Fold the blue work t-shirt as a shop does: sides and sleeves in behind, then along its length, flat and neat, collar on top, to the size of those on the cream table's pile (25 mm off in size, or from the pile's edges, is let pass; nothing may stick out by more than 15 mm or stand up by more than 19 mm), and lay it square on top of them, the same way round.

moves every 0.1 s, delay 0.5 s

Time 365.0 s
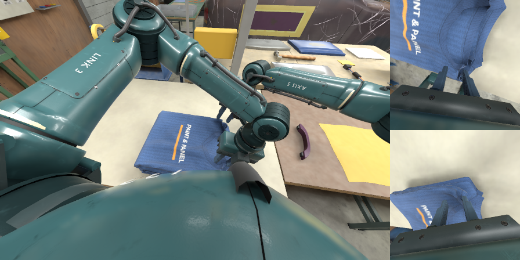C552 R527602343474597504595526484034e593539286 L521601296475597504596525484034e473521326 E518552

R501510500500500498500 L501511500
R500510500 L501509500
R499509500 L500508500
R499508500 L500507500
R500506500 L500506500
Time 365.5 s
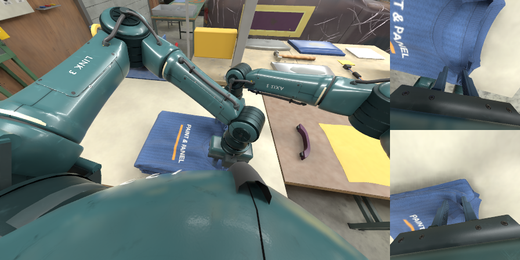C552 R527608343492600501598508484031e584538290 L520606296491600502598509484031e465524329 E518552

R500504500
L499502500
hold
hold
R501500500500500500497 L501500500500500500497
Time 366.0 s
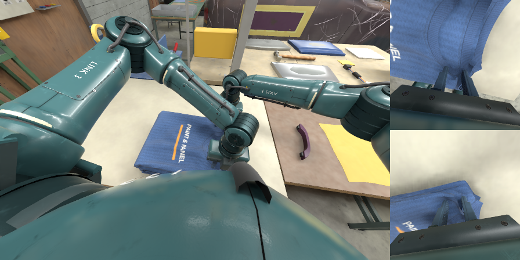C552 R527613343494600501598506484031e583541291 L520611296492600501598508484031e465528329 E518552

R502499499500500500490 L502499500500500500490
R503499499 L502499499
R504500500499500500497 L503500499500500500496
R504500500 L503500500
R503500500500500500494 L503500500500500500495
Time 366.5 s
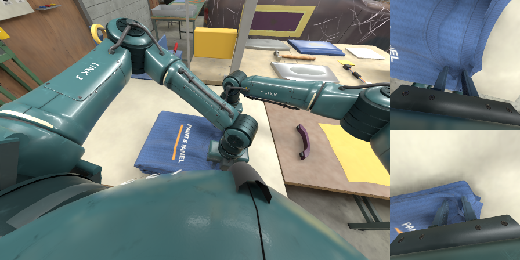C552 R527613344494600502598507484031e582541291 L520612296493600501598507484031e465528330 E518552

R503500499 L503500500
R503500499500500500494 L503500499500500500494
R504501500500500500494 L503500499500500500494
R504501500 L503500500
R503501500 L503501500
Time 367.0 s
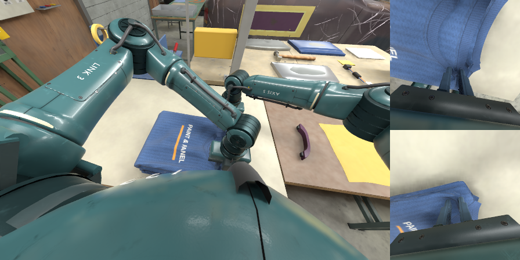C552 R528612343493600501598507484014e584541290 L522612296493600501598508484013e466528329 E518552

R502500500 L503501500
hold
R501501500 L501500500
hold
hold
